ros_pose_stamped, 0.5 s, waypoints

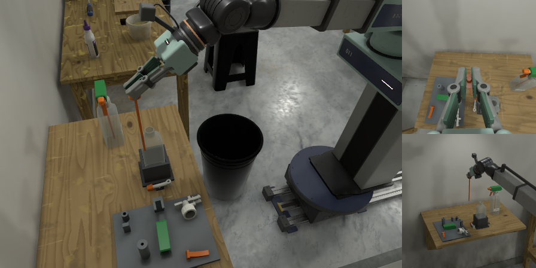R 947 231 1184, 81 8 -58, 9 -100 -1, 8. Camera 954 719 1543, -20 -67 -72, -96 28 1
pose: {position: {x: 0.9466, y: 0.2312, z: 1.1836}, orientation: {x: -0.888, y: -0.040, z: -0.458, w: 0.024}}
gripper: {position: 0.0081}

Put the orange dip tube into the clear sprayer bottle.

pose: {position: {x: 0.9245, y: 0.1526, z: 1.1837}, orientation: {x: -0.889, y: -0.005, z: -0.458, w: 0.006}}
gripper: {position: 0.0055}
